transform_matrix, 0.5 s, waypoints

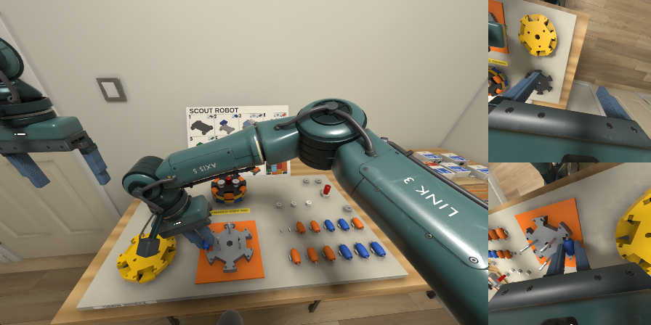R 358 72 55, 0 -35 -94, 0 94 -35, 19. L 402 322 222, 0 0 -100, 0 100 0, 110. Base. Head -4 32. Camera 119 -6 425, 84 -6 -53, -7 -100 0
right matrix: -1.000 -0.001 -0.005 0.358 0.001 0.936 -0.352 0.072 0.005 -0.352 -0.936 0.055; gripper: 0.019
left matrix: -1.000 -0.001 0.000 0.402 -0.001 1.000 -0.001 0.322 0.000 -0.001 -1.000 0.222; gripper: 0.110
base: 0.000 0.000 0.000
head: -0.069 0.561

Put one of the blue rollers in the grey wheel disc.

right matrix: -1.000 0.000 -0.004 0.357 0.001 0.940 -0.342 0.068 0.003 -0.342 -0.940 0.045; gripper: 0.010
left matrix: -1.000 -0.001 0.000 0.403 -0.001 1.000 -0.001 0.322 0.000 -0.001 -1.000 0.222
head: -0.067 0.564
